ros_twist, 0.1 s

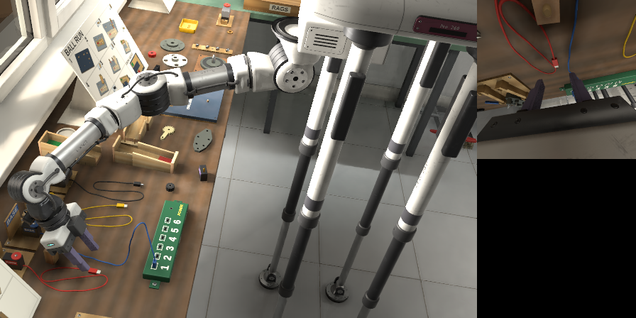R 644 434 793, -50 2 -87, -3 -100 0, 50. Base. Camera 333 1145 1764, 0 -76 -65, -99 -10 12

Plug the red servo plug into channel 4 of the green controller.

twist: {linear: {x: 0.004, y: -0.003, z: -0.027}, angular: {x: -0.01, y: 0.14, z: -0.01}}
gripper: {position: 0.050}
cmd_vel: {linear: {x: 0.000, y: 0.000}, angular: {z: 0.00}}
